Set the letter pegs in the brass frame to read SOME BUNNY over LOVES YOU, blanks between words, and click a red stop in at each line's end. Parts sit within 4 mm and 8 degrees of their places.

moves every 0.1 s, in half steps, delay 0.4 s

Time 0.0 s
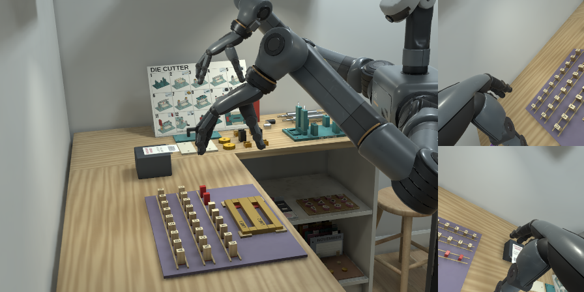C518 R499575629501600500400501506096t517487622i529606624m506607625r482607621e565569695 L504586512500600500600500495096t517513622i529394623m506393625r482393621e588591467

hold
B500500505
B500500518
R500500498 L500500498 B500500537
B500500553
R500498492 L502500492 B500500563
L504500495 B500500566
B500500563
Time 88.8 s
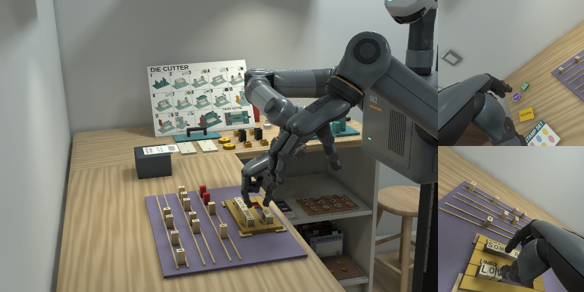C518 R518641564499600499400499507012t517526624i525567625m506544575r487540566e528584650 L536586473500600500596500528096t517513622i529394623m506393625r482393621e630591458

R402504495
R402506495
R404504496
R412504496500500500500
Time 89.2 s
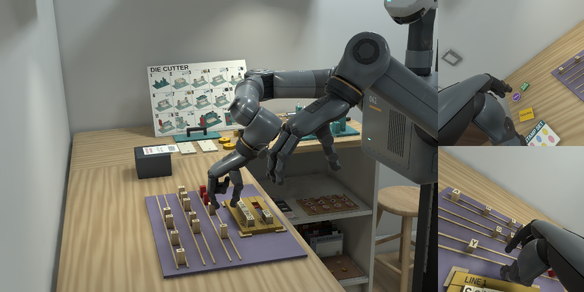C518 R497642563501600499400501507012t517526624i525567625m506544575r487540566e528584652 L536586473500600500596500528096t517513622i529394623m506393625r482393621e630591458

R426504497
R445502496
R461500496
R478500499
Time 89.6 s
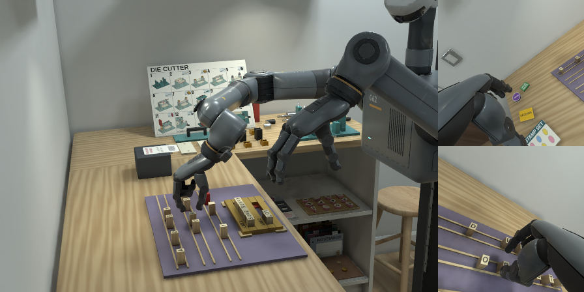C518 R476643562501600499400502507012t517526624i525567625m506544575r487540566e527585647 L536586473500600500596500528096t517513622i529394623m506393625r482393621e630591458

hold
hold
hold
hold
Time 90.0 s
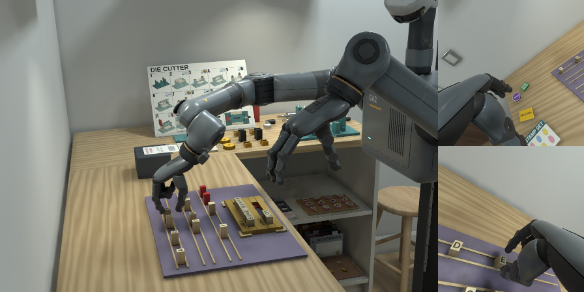C518 R464643561502600499400502507012t517526624i525567625m506544575r487540566e526586642 L536586473500600500596500528096t517513622i529394623m506393625r482393621e630591458

R500512500502502501500
R500524500502504501500t500504500i500495500
R500526500t500506500i499493500
R500520500t500506500i499493500
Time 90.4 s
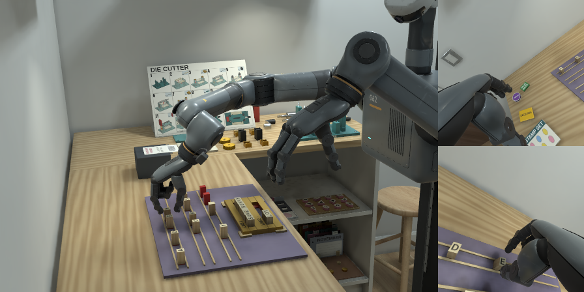C518 R464643561501600499400501507012t517526624i525567625m506544575r487540566e526586642 L536586473500600500596500528096t517513622i529394623m506393625r482393621e630591458

R500514500t500505500i499493500
R500508500t501502499i500496498
R500504500t501506498i499493497m500500498r500500498
Rm500500497r500500497
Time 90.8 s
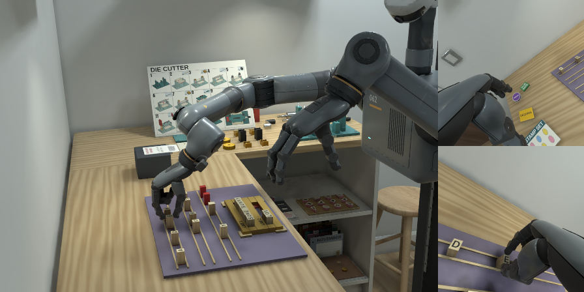C518 R464648561501600500400501508006t517531624i525562626m506544575r487540566e526587641 L536586473500600500596500528096t517513622i529394623m506393625r482393621e630591458

Rt501507498m500500497r500500497
Rm500500497r500500497
R500496500
R500478500m500500497r500500497
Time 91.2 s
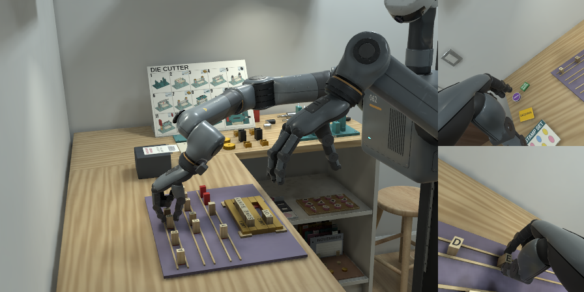C518 R464649561501600500400501508004t516531624i525559625m506544574r487540565e526588640 L536586473500600500596500528096t517513622i529394623m506393625r482393621e630591458

R504456500
R526444503
R551446508499500502500t502506499m500500498r500501499e502478533
R576468511e504490541
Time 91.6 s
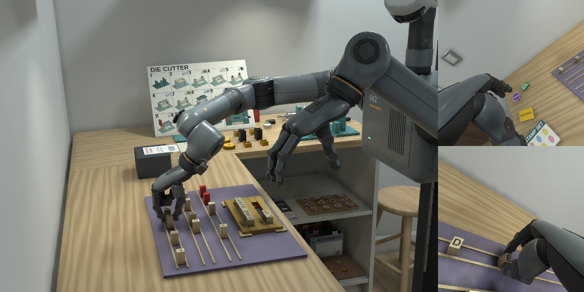C518 R464649561501600500400501508004t516532623i525560625m506544570r487540562e526588640 L536586473500600500596500528096t517513622i529394623m506393625r482393621e630591458

R593490511500498500500
R599500513
R603504513
R603504513
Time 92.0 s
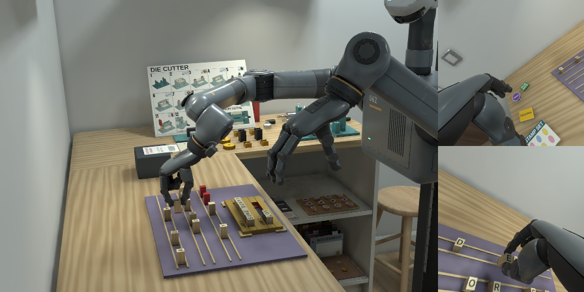C518 R472638562500600499400500508004t516531624i525559625m506544567r487541560e527583644 L536587473500600500596499528096t517513622i529394623m506393625r482393621e630591458

R602504510500498500500
R600504511
R597504512
R585502509
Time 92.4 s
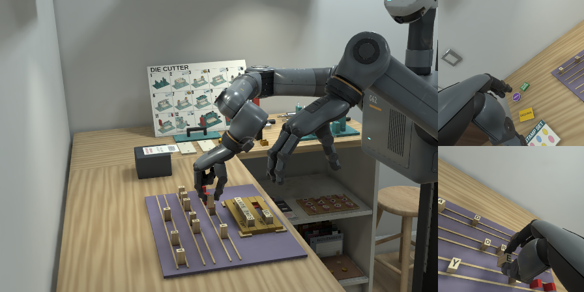C518 R493637565499600498400499507004t516531624i525559625m506544567r487541559e528582652 L536586473500600500596499528096t517513622i529394623m506393625r482393621e630591458

R569502507500498500500
R550502505
R534502505
R518500501
